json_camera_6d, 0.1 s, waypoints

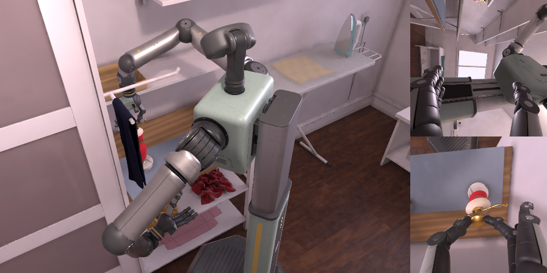R -326 -70 1637, 2 77 63, -85 35 -40, 21, tips 0 -22 145, 23 84 143, 0 17 146, -23 78 145. L -80 276 1460, 68 -66 31, -30 -64 -71, 126, tips 0 76 145, 23 -74 147, 0 -74 147, -23 -74 147. Base. Camera 2004, -2 -77 -63
{"right": {"position": [-0.326, -0.070, 1.637], "rotation": [0.526, 0.532, -0.663, -0.850, 0.346, -0.396], "gripper": 0.021, "thumb": [0.000, -0.022, 0.145], "index": [0.023, 0.084, 0.143], "middle": [0.000, 0.017, 0.146], "ring": [-0.023, 0.078, 0.145]}, "left": {"position": [-0.080, 0.276, 1.460], "rotation": [-0.669, -0.393, 0.631, -0.297, -0.636, -0.712], "gripper": 0.126, "thumb": [0.000, 0.076, 0.145], "index": [0.023, -0.074, 0.147], "middle": [0.000, -0.074, 0.147], "ring": [-0.023, -0.074, 0.147]}, "base": [0.000, 0.000, 0.000]}

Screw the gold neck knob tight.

{"right": {"position": [-0.325, -0.069, 1.636], "rotation": [0.292, 0.603, -0.743, -0.956, 0.199, -0.214], "gripper": 0.007, "thumb": [0.000, -0.011, 0.142], "index": [0.023, 0.089, 0.139], "middle": [0.000, 0.004, 0.141], "ring": [-0.023, 0.078, 0.145]}, "left": {"position": [-0.080, 0.276, 1.460], "rotation": [-0.667, -0.398, 0.630, -0.294, -0.637, -0.713], "gripper": 0.126, "thumb": [0.000, 0.076, 0.145], "index": [0.023, -0.074, 0.147], "middle": [0.000, -0.074, 0.147], "ring": [-0.023, -0.074, 0.147]}, "base": [0.000, 0.000, 0.000]}
